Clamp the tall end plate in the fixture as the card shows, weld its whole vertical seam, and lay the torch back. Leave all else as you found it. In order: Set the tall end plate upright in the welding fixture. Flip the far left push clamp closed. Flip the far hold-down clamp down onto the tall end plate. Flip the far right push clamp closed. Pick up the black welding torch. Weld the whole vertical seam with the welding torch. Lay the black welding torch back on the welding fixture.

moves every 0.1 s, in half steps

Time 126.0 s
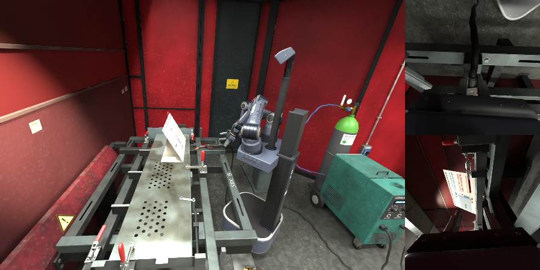C524 R553683667409499458497600504051e615606688 L563694640453588498502499400019e622576612

L500518498502488498500
L500520496
L500518498
R500498498 L502516498
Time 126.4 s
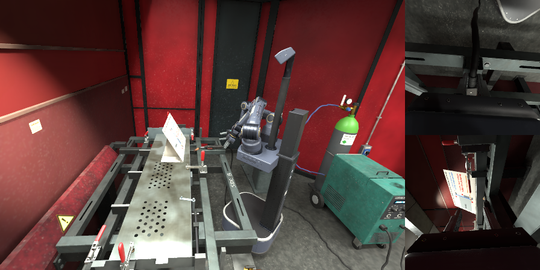C524 R553683667409499458497600504051e615606688 L563699640453588496507499400020e621581614

L502512498
L500506498
L500502498
hold
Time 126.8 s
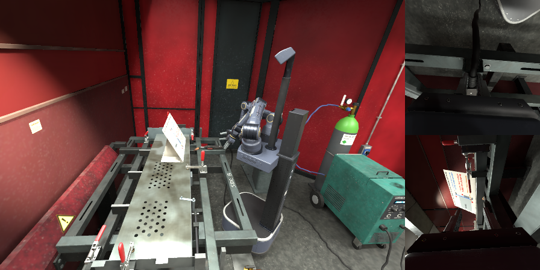C524 R553683667409499458497600504051e615606688 L563701640453588496507499400019e621582615

hold
L500498498500500498529
hold
hold
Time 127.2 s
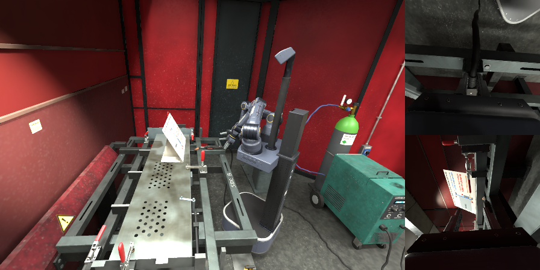C524 R553683667409499458497600504051e615606688 L563701640453588496507499400024e621582615

L500498498502500500500
hold
hold
hold
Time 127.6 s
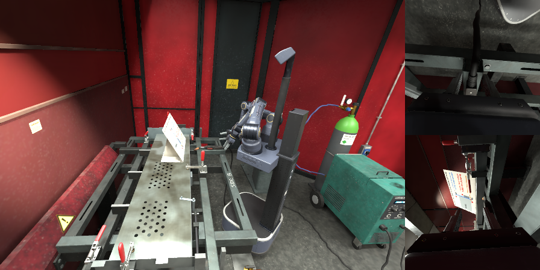C524 R553683667409499458497600504051e615606688 L563701640453588496507500400048e621582615

hold
hold
hold
hold
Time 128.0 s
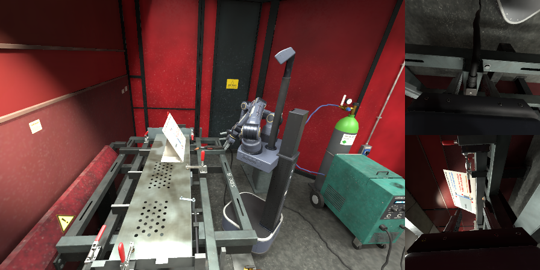C524 R553683667409499458497600504051e615606688 L563701640453588497507500400048e621582615

L500486498
L500468498
L496444500
L490424500500500502500
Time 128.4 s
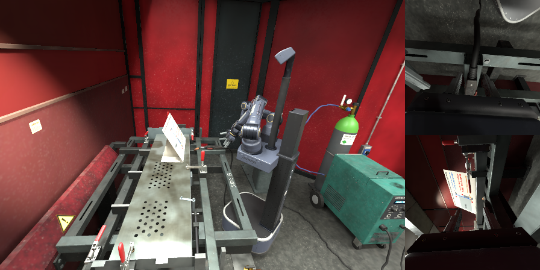C524 R553683667409499458497600504051e615606688 L563693640453588497507500400048e621577612

L476406505500500506500
L462396509500500508500
L460404513500500508500
L466424509498498508500
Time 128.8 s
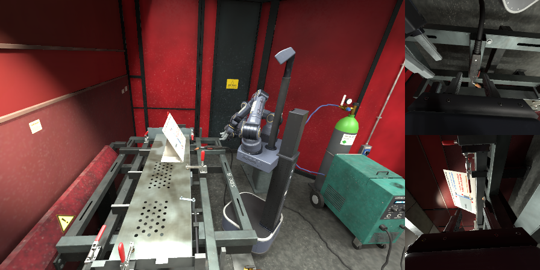C524 R553683667409499458497600504051e615606688 L556674643449586497507500400048e619565605

L478450505
L492478500
hold
hold
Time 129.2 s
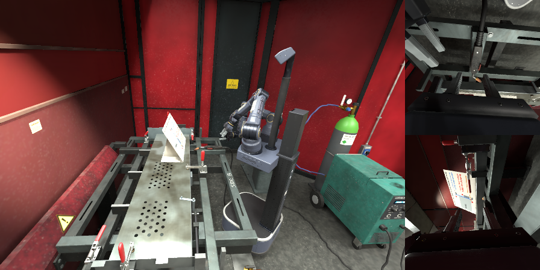C524 R553683667409499458497600504051e615606688 L554669643448585495507499400048e618562603

hold
hold
hold
hold
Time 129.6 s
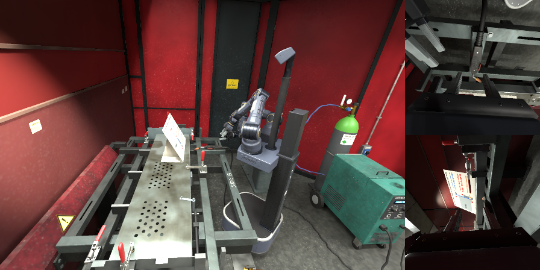C524 R553683667409499458497600504051e615606688 L554669643448585495507499400048e618562604

hold
hold
hold
hold
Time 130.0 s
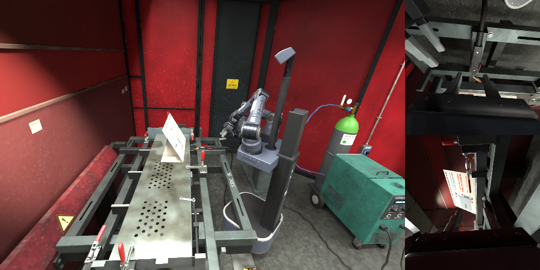C524 R553683667409499458497600504051e615606688 L554669643448585495507499400048e618562604

hold
hold
hold
hold
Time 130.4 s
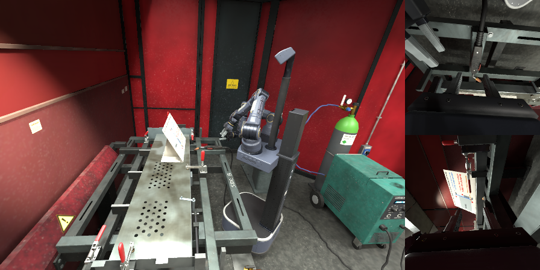C524 R553683667409499458497600504051e615606688 L554669643448585495507499400048e618562604

done
